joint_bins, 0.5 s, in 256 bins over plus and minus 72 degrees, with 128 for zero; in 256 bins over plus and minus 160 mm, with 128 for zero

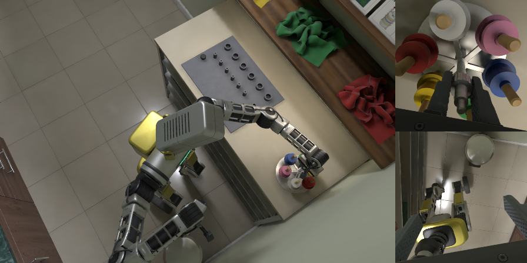R joints 141 49 -90 111 137 -112 71, 280 -189 474, 0 0 -100, 0 -100 0, 110. L joints 72 35 -61 51 -113 95 -97, 580 339 139, 0 0 -100, -95 32 0, 25. Torso joints 465. Base. Camera 328 -242 1666, -18 27 -95, 82 57 1

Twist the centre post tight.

128 128 128 128 128 128 128 255 131 130 120 129 134 125 39 27 128 128 128 128
